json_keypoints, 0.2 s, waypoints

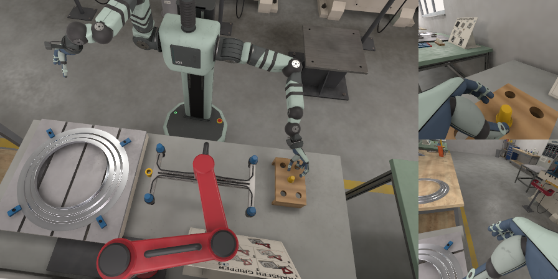R 438 -397 480, 51 -26 -82, -64 -75 -16, 81, tips 13 -10 103, 18 89 104, 3 90 105, -11 90 102. L 519 609 123, 75 -21 -63, -27 -96 1, 45, tips 13 -10 105, 20 -68 106, 5 -68 105, -8 -34 55. Base. Camera 977 260 1201, -45 -6 -89, -20 98 3
{"right": {"points": [376.8, -365.5, 578.4, 470.3, -358.7, 488.1, 405.9, -434.4, 471.9], "thumb": [12.5, -10.3, 103.3], "index": [17.8, 89.0, 104.3], "middle": [3.3, 89.6, 105.3], "ring": [-10.6, 89.9, 102.2]}, "left": {"points": [429.2, 634.5, 198.8, 510.0, 577.4, 123.5, 527.7, 640.3, 123.2], "thumb": [12.8, -10.2, 104.7], "index": [19.7, -67.9, 105.7], "middle": [5.3, -68.4, 105.2], "ring": [-8.2, -34.2, 55.0]}, "base": [0.0, 0.0, 0.000]}

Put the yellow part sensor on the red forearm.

{"right": {"points": [378.7, -365.9, 577.8, 472.1, -359.0, 487.4, 407.7, -434.6, 471.2]}, "left": {"points": [446.8, 629.9, 183.0, 529.2, 578.4, 107.2, 544.2, 633.0, 107.5], "thumb": [12.8, -14.8, 104.6], "index": [19.7, -62.9, 105.7], "middle": [5.3, -63.5, 105.2], "ring": [-8.2, -34.2, 54.2]}, "base": [-0.1, -0.1, 0.000]}
